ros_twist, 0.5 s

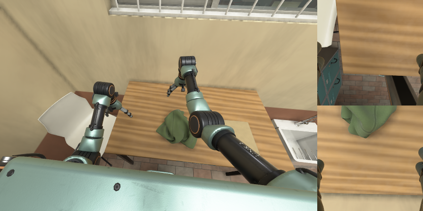R 631 -77 243, 0 1 -100, -9 100 1, 126, tips 0 -75 146, 12 74 147, -12 74 147. L 456 294 200, 0 0 -100, 0 -100 0, 126, tips 0 75 145, 12 -74 147, -12 -74 147. Base. Camera 127 9 831, 56 6 -83, 10 -99 0

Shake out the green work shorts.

right_twist: {linear: {x: -0.029, y: -0.080, z: -0.028}, angular: {x: 0.05, y: -0.03, z: 0.61}}
right_gripper: {position: 0.126}
right_thumb: {thumb_x: 0.000, thumb_y: 0.000, thumb_z: 0.000}
right_index: {index_x: 0.000, index_y: 0.000, index_z: 0.000}
right_middle: {middle_x: 0.000, middle_y: 0.000, middle_z: 0.000}
left_twist: {linear: {x: -0.001, y: -0.001, z: 0.001}, angular: {x: 0.00, y: 0.00, z: 0.00}}
left_gripper: {position: 0.126}
left_thumb: {thumb_x: 0.000, thumb_y: 0.000, thumb_z: 0.000}
left_index: {index_x: 0.000, index_y: 0.000, index_z: 0.000}
left_middle: {middle_x: 0.000, middle_y: 0.000, middle_z: 0.000}
cmd_vel: {linear: {x: 0.000, y: 0.000}, angular: {z: 0.000}}
